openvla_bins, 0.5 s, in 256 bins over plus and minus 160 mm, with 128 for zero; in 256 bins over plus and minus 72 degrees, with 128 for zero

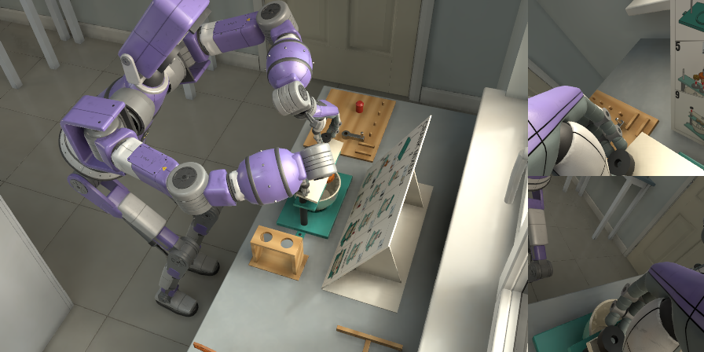R 97 23 1460, 9 65 76, -22 -73 65, 28, tips 15 24 124, 24 67 125, 7 66 125, -10 40 66. L 168 -108 1567, 9 66 75, -74 55 -40, 27, tips 14 -26 125, 24 -67 125, 6 -69 125, -10 -40 66. Base. Camera 1287, -8 -66 -75

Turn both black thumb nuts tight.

128 128 128 132 163 168 66 128 125 128 127 127 128 128 127 128 128 128 128 128 129 128 132 163 168 16 130 109 121 127 136 125 127 139 125 128 128 126 128 128 128
